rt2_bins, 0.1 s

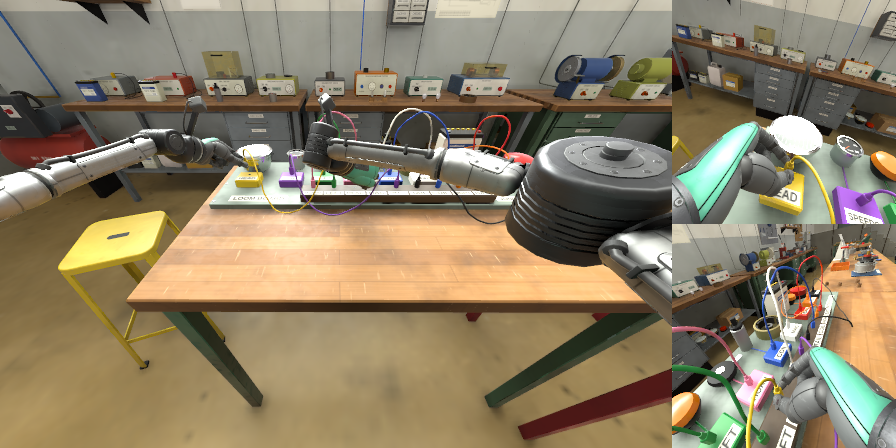R 729 -52 946, 69 12 -72, 13 -99 -4, 1, tips 14 34 124, 16 56 126, 7 45 63, -10 43 56, -22 42 51. L 811 273 944, 38 -63 -68, -87 -50 -2, 1, tips 13 -36 124, 16 -58 126, 7 -45 63, -10 -43 57, -22 -42 52. Base. Head 0 27. Camera 189 0 1224, 77 0 -64, 0 -100 0

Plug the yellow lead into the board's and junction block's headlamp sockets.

0 129 128 127 128 128 129 255 128 126 129 127 130 129 128 127 129 128 127 129 128 128 128 129 128 127 128 128 128 255 128 128 128 128 128 128 128 128 128 128 128 128 128 128 128 128 128 128 128 128
